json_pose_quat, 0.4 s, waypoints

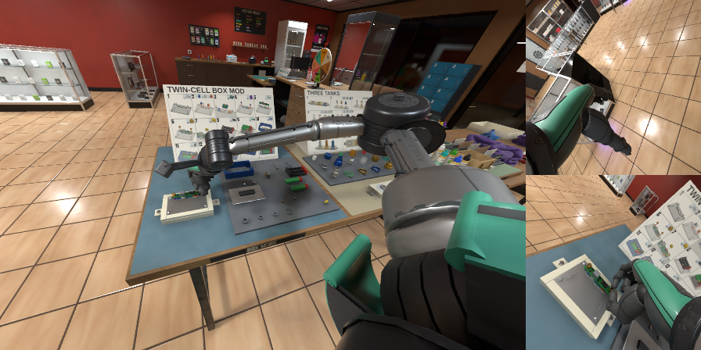R 535 -194 37, 5 0 -100, 100 -4 5, 0, tips 17 36 106, 20 56 108, 6 44 73, -10 40 65, -22 40 59. L 477 359 297, 0 0 -100, -85 -53 0, 96, tips 15 12 123, 21 -106 124, 4 -106 125, -13 -107 122, -28 -104 102. Base. Head -40 30. Camera 130 -59 400, 59 -56 -59, -64 -76 9
{"right": {"position": [0.535, -0.194, 0.037], "rotation": [0.017, 0.721, 0.692, 0.021], "gripper": 0.000, "thumb": [0.017, 0.036, 0.106], "index": [0.020, 0.056, 0.108], "middle": [0.006, 0.044, 0.073], "ring": [-0.010, 0.040, 0.065], "little": [-0.022, 0.040, 0.059]}, "left": {"position": [0.477, 0.359, 0.297], "rotation": [0.000, -0.875, 0.484, -0.001], "gripper": 0.096, "thumb": [0.015, 0.012, 0.123], "index": [0.021, -0.106, 0.124], "middle": [0.004, -0.106, 0.125], "ring": [-0.013, -0.107, 0.122], "little": [-0.028, -0.104, 0.102]}, "base": [0.000, 0.000, 0.000], "head": [-0.704, 0.522]}

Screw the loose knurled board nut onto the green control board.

{"right": {"position": [0.534, -0.194, 0.037], "gripper": 0.001, "thumb": [0.020, 0.034, 0.106], "index": [0.019, 0.060, 0.107], "little": [-0.021, 0.040, 0.059]}, "left": {"position": [0.477, 0.360, 0.297]}}
